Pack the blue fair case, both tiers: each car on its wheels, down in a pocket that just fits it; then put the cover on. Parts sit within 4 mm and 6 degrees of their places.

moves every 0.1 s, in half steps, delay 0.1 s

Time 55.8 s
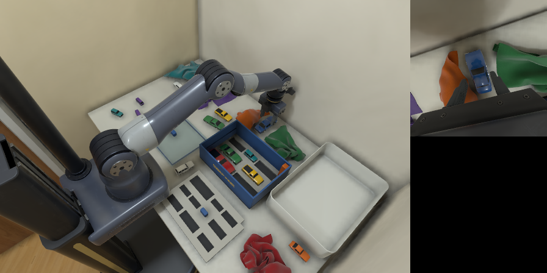C552 R571709440500600501561500421054e506615398

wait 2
R500508496
R499518494497500499500
R500526496
R499528498500500500500
R499522498
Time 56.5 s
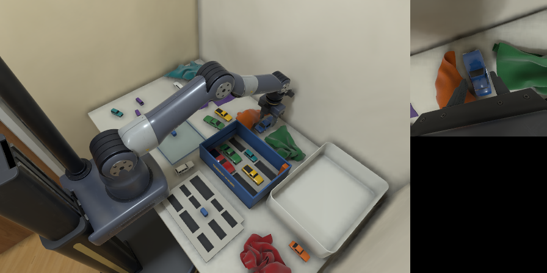C552 R571713440501600500561499421054e506619399

R499512498
hold
hold
R499498498500500500460
R499498498500500500460
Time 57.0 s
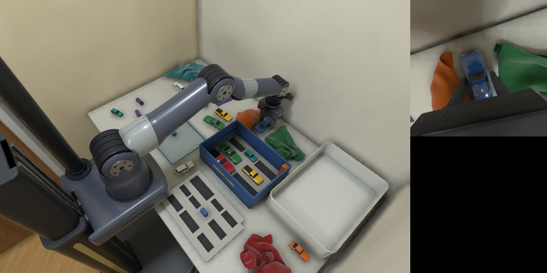C552 R571716440500600500561500421054e507620399

R499500498500500500460
R499498498500500500460
R499498498500500500490
R499498498500500500490
R499498498500500500490
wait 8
R498484496
R497468495500502500500
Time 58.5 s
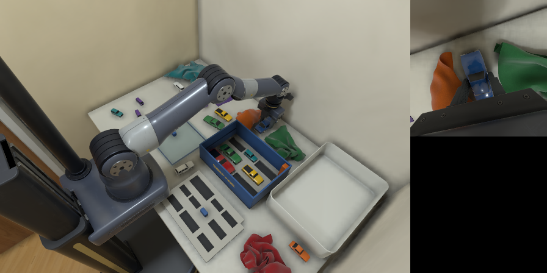C552 R571716440500600500561500421044e507620399

R495442485500508500500
R488422472500514500500
R480412456500524500500
R471420443498532501500
R466432430498540501500
